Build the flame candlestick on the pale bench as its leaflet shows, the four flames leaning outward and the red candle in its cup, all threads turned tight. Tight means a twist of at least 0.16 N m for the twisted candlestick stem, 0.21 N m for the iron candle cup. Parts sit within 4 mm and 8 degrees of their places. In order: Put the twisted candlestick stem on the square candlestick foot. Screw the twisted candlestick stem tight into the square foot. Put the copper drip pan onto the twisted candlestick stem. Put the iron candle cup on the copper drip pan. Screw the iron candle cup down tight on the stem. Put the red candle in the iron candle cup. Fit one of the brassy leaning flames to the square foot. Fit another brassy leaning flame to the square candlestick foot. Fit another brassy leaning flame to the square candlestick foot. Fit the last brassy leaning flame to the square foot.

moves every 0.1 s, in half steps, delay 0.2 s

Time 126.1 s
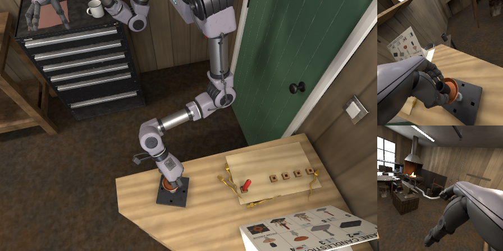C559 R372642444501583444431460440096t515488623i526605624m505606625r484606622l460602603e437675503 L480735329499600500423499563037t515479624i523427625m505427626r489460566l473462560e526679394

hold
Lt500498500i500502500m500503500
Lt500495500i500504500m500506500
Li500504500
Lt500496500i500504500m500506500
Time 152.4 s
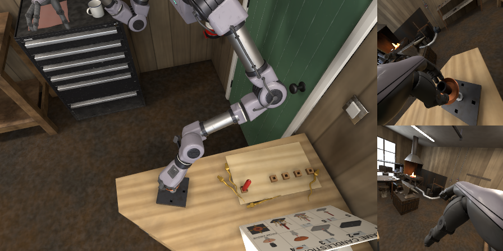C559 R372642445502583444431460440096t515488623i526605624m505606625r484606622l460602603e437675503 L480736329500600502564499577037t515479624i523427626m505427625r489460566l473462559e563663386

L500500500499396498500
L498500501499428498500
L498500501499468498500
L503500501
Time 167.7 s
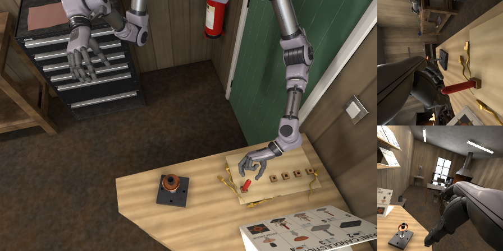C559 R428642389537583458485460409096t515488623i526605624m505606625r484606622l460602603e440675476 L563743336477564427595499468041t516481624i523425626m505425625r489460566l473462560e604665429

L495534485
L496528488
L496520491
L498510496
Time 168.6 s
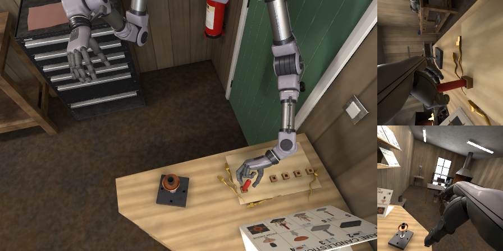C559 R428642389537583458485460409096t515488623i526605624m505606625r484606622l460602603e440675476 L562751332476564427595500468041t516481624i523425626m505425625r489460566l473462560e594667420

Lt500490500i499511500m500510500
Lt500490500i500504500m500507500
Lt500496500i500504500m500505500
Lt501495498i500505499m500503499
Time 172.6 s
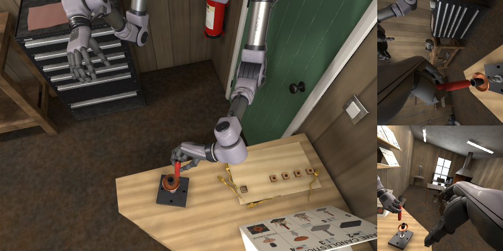C559 R428642389537583458485460409096t515488623i526605624m505606625r484606622l460602603e440675476 L486703330439567458560503420014t515468623i522440625m505439624r488457555l472460551e550665405

L498534501t503474489i499515494m500512494
L503518501
hold
hold
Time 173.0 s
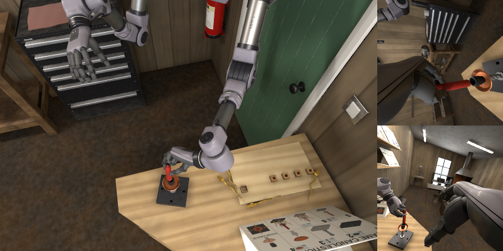C559 R428642389537583458485460409096t515488623i526605624m505606625r484606622l460602603e440675476 L482710330438568460554500416014t515468623i522440625m505439624r488457555l472460551e546663403

hold
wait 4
L500502500503500496500
L498506501
L497510499
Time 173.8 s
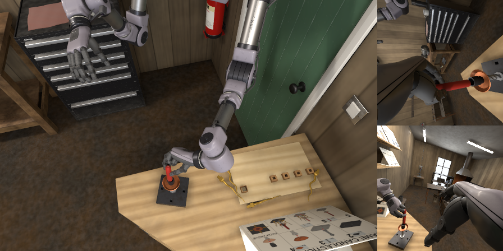C559 R428642389537583458485460409096t515488623i526605624m505606625r484606622l460602603e440675476 L482710330439568460554500416014t515468623i522440625m505439624r488457555l472460551e546662402

L500512500
L500510500
L500510500
L500510500
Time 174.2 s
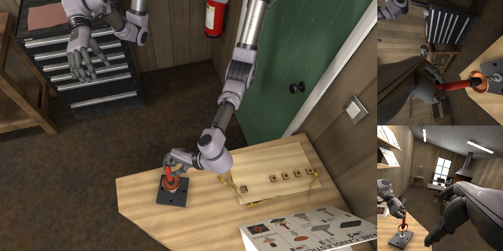C559 R428642389537583458485460409096t515488623i526605624m505606625r484606622l460602603e440675476 L482712330439569461554500416014t515468623i522440625m505439624r488457555l472460551e545662402

L499510498
L499510498
L500512500
L501512502
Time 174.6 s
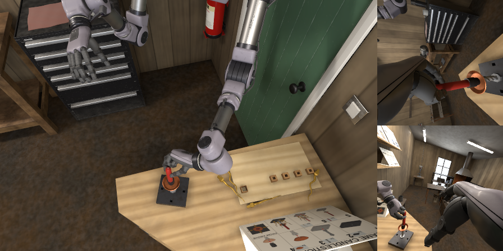C559 R428642389537583458485460409096t515488623i526605624m505606625r484606622l460602603e440675476 L482715330439569461554500416014t515468623i522440625m505439624r488457555l472460551e545661401

L501512502
L500510500
L500510500
L500512500
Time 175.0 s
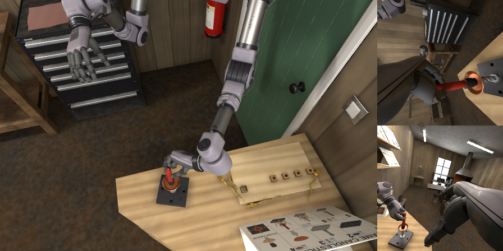C559 R428642389537583458485460409096t515488623i526605624m505606625r484606622l460602603e440675476 L482717330439569461554500416014t515468623i522440625m505439624r488457555l472460551e544661401

hold
L500504500t503473489i499516493
hold
hold
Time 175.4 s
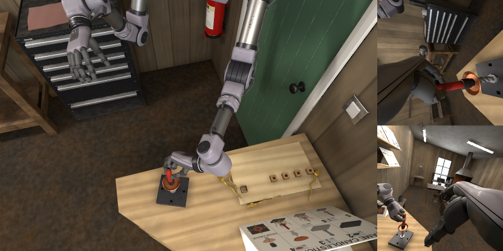C559 R428642389537583458485460409096t515488623i526605624m505606625r484606622l460602603e440675476 L482719330439569461554500416014t515468623i522440625m505439624r488457555l472460551e544660400

L502500499
Rm500499500
Rm500485500r501492501l500499501
Rm500453485r503462496l504480506
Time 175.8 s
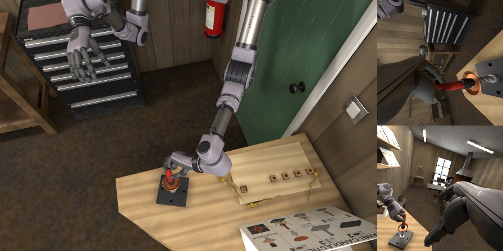C559 R428642389537583458485460409096t515488623i526605624m505606625r484606622l460602603e440675476 L482719330439569461554500416014t515468623i522440625m505439624r488457555l472460551e544660400

Ri500499500m500445465r505438470l511449497
Rm500459453r504448450l512439470
Rm500483465r501474455l507461452
Rr500496474l502487464
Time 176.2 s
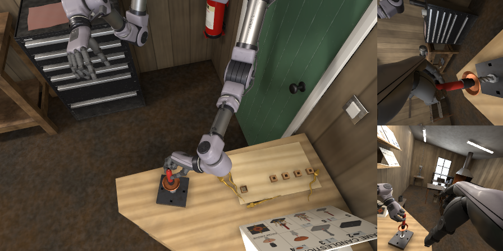C559 R428642389537583458485460409076t515488623i526604625m505553600r488552604l469563606e440675476 L482719330439569461554500416014t515468623i522440625m505439624r488457555l472460551e544660400

Rm500499495r500500491
Rr500501496l500500495
R490516503506504499500t500503501i499492501l500501497 Lt502485495i499508497m500507497
R471546505518514496500t500507501i499489501r500500499 Lt501500500i500501500m500501500
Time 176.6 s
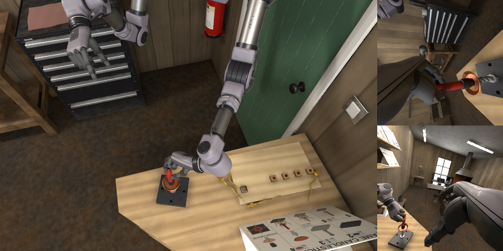C559 R428642389537583458485460409071t515488623i526604624m505543575r489540568l473537563e440675476 L482719330439569461554500416014t515468623i522440625m505439624r488457555l472460551e544660400

R453574510530522492500t500509501i499488501 Lt500501500i500499500m500499500
R443592515536528491500t500510500i499490500
R437600521540532491500t500510500i499489500 Lt500500499i500499500m500499500
R437600522538534492500t500511500i499489500 Li500499500m500499500
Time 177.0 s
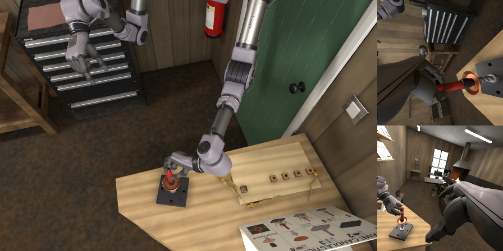C559 R420654391536587467473476407057t515496624i525592626m505543574r489540566l473538560e438675480 L482719330439569461554500416017t515470624i522439625m505438625r488457555l472460551e544660400

R437596525537536493500t500511500i499489500 L506492504t500504500i500495500m500495500r500500501
R436596528538536495500t500511500i499490500 L520480513t500508501i501491500m500492500r500502505l500501504
R443588529536534496500t500511500i499490500 L530476525t500506501i501493500m500494500r500503506
R452580529531532496500t500510500i500495500 L536478536496496502500r500502507l500501504
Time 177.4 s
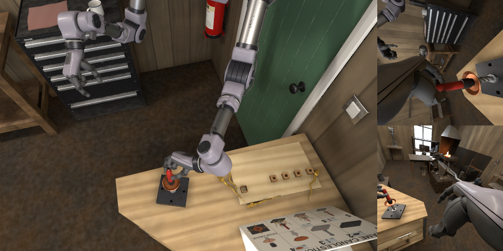C559 R407675397536592483449504414036t515509624i523578626m505543574r489540566l473538560e436676484 L483718331439569461554500416023t515473623i522435625m505434625r488457556l472460551e546663403

R459566525524526499500t500508500i500495500 L537484546492490506500r500500505l500501504
R467552523519520502500t500508500i500496500 L535492556488486508500r500500504l500501504
R479534515512514501500t500507498i499488497m500500499r500500499l500500499 L534496568487480511500l500501503
R490514507507508501500t500499500i500499500m500500499r500500499 L538496580487472513500
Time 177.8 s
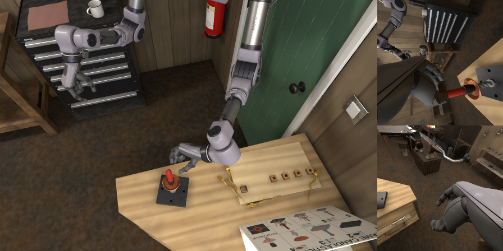C559 R396691403537593495433523430021t515521624i522570626m505543574r489540566l473538560e435676486 L491713339440566455559498419033t515477624i523430625m505430625r489460564l473462557e558673418

R499504503503502501500t500500501m500500501r500499500 L542492589489470514500l500500501
Rt500506499i499496499m500500499r500500499 L545486589493474513500
Rt502523494i499479493m500500497r500500498l500500498 L544482588496478511500
Rt500501500i500501500m500501500r500500501l500500501 L539482577498482510500
